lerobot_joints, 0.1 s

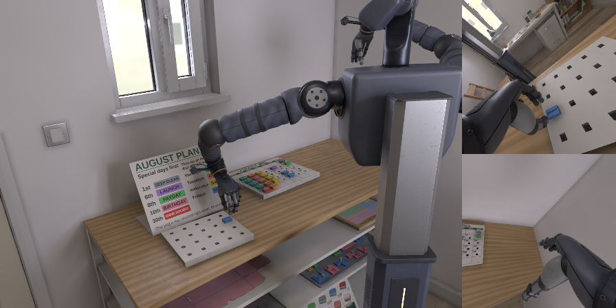R joints 108 18 -72 77 -110 97 -126, 614 -54 576, 0 0 -100, 100 0 0, 96, tips 15 -12 123, 21 106 124, 4 106 125, -13 107 122, -28 104 102. L joints -18 75 -13 82 99 -94 -154, 215 525 76, -5 -5 -100, 79 61 -8, 30, tips 15 -25 124, 23 -69 125, 7 -70 125, -10 -40 66, -21 -39 59. Torso joints 824. Base. Camera -994 406 745, 94 7 -34, 6 -100 -6
{"right_j1.pos": 108.2, "right_j2.pos": 18.2, "right_j3.pos": -72.1, "right_j4.pos": 76.6, "right_j5.pos": -110.2, "right_j6.pos": 96.8, "right_j7.pos": -125.6, "right_grip.pos": 100, "right_thumb_x.pos": 15.0, "right_thumb_y.pos": -12.0, "right_thumb_z.pos": 123.1, "right_index_x.pos": 21.1, "right_index_y.pos": 105.6, "right_index_z.pos": 124.2, "right_middle_x.pos": 4.0, "right_middle_y.pos": 106.2, "right_middle_z.pos": 125.3, "right_ring_x.pos": -12.5, "right_ring_y.pos": 106.7, "right_ring_z.pos": 121.6, "right_little_x.pos": -28.1, "right_little_y.pos": 104.4, "right_little_z.pos": 102.2, "left_j1.pos": -18.1, "left_j2.pos": 75.0, "left_j3.pos": -13.0, "left_j4.pos": 81.9, "left_j5.pos": 99.3, "left_j6.pos": -93.6, "left_j7.pos": -153.6, "left_grip.pos": 31, "left_thumb_x.pos": 15.2, "left_thumb_y.pos": -24.8, "left_thumb_z.pos": 124.0, "left_index_x.pos": 23.3, "left_index_y.pos": -69.0, "left_index_z.pos": 125.0, "left_middle_x.pos": 6.7, "left_middle_y.pos": -69.7, "left_middle_z.pos": 125.3, "left_ring_x.pos": -9.8, "left_ring_y.pos": -40.3, "left_ring_z.pos": 65.9, "left_little_x.pos": -21.5, "left_little_y.pos": -39.2, "left_little_z.pos": 59.2, "t1.pos": 824.5, "forward.pos": 0.0, "left.pos": 0.0, "turn_left.pos": 0.0}

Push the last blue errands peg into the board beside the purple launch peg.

{"right_j1.pos": 108.2, "right_j2.pos": 18.2, "right_j3.pos": -72.2, "right_j4.pos": 76.7, "right_j5.pos": -110.2, "right_j6.pos": 96.8, "right_j7.pos": -125.6, "right_grip.pos": 100, "right_thumb_x.pos": 14.9, "right_thumb_y.pos": -11.9, "right_thumb_z.pos": 123.1, "right_index_x.pos": 21.1, "right_index_y.pos": 105.6, "right_index_z.pos": 124.3, "right_middle_x.pos": 3.9, "right_middle_y.pos": 106.2, "right_middle_z.pos": 125.3, "right_ring_x.pos": -12.6, "right_ring_y.pos": 106.7, "right_ring_z.pos": 121.6, "right_little_x.pos": -28.2, "right_little_y.pos": 104.3, "right_little_z.pos": 102.2, "left_j1.pos": -15.7, "left_j2.pos": 73.3, "left_j3.pos": -15.0, "left_j4.pos": 79.8, "left_j5.pos": 95.7, "left_j6.pos": -94.5, "left_j7.pos": -156.2, "left_grip.pos": 30, "left_thumb_x.pos": 15.4, "left_thumb_y.pos": -25.2, "left_thumb_z.pos": 124.0, "left_index_x.pos": 23.3, "left_index_y.pos": -68.9, "left_index_z.pos": 125.0, "left_middle_x.pos": 6.7, "left_middle_y.pos": -69.7, "left_middle_z.pos": 125.3, "left_ring_x.pos": -9.9, "left_ring_y.pos": -40.4, "left_ring_z.pos": 66.1, "left_little_x.pos": -20.8, "left_little_y.pos": -39.0, "left_little_z.pos": 59.2, "t1.pos": 824.5, "forward.pos": -0.1, "left.pos": 0.0, "turn_left.pos": 0.0}
